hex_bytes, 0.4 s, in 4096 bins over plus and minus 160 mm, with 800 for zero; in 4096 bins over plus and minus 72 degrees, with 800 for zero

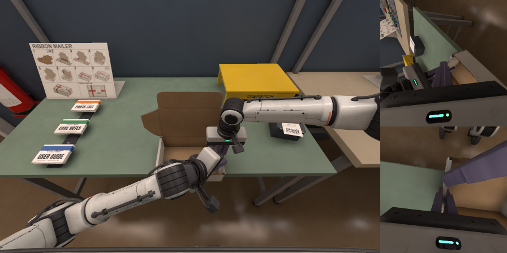R 120 544 299, 0 100 1, -100 0 0, 9. L 116 478 241, 59 64 49, -49 77 -42, 0. Base. Head 0 50. Camera 578, 0 76 65, 100 0 0

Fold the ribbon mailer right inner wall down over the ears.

800800800800800800F107D28FB8978037FE7FBFF6800800800800800
